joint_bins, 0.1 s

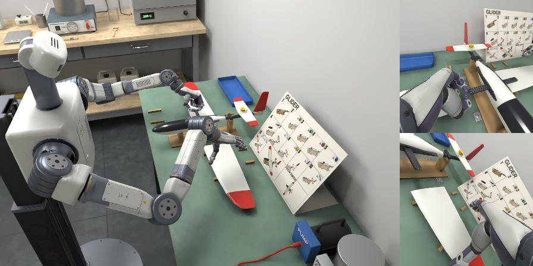R joints 58 9 -54 87 29 -84 23, 629 25 105, 10 -13 -99, 87 50 2, 96, tips 14 -27 114, 21 121 114, 4 122 115, -13 123 112, -28 117 92. L joints 14 55 -3 94 84 -59 19, 566 367 86, 6 -64 -77, -100 -9 0, 0, tips 17 -40 106, 20 -51 108, 7 -45 62, -10 -43 56, -22 -42 51. Torso joints 704. Base. Camera 373 -933 1000, 13 77 -62, 99 -16 -1

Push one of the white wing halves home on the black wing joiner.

126 121 128 120 120 127 142 255 128 128 128 128 128 128 128 128 128 128 128 128 128 128 128 128 128 128 128 128 128 128 0 128 128 128 128 128 128 128 128 128 128 128 128 128 128 128 128 128 128 128
